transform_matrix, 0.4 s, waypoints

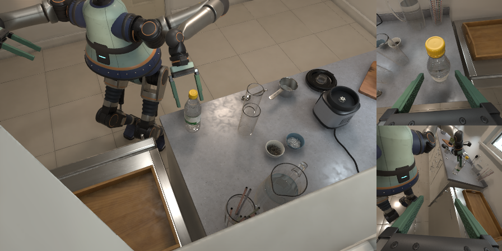R 381 -76 249, -28 77 -57, 77 54 35, 80. L 274 503 135, 47 46 -75, 71 -71 0, 80. Camera 853 754 918, -50 -23 -83, -40 91 0
right matrix: -0.577 0.767 -0.280 0.381 0.341 0.537 0.771 -0.076 0.742 0.350 -0.572 0.249; gripper: 0.080
left matrix: 0.531 0.706 0.470 0.274 0.532 -0.709 0.464 0.503 0.660 0.004 -0.751 0.135; gripper: 0.080

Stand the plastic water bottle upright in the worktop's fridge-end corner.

right matrix: -0.577 0.767 -0.279 0.381 0.341 0.537 0.771 -0.076 0.742 0.350 -0.572 0.249
left matrix: 0.534 0.706 0.466 0.238 0.536 -0.708 0.459 0.467 0.654 0.005 -0.757 0.191
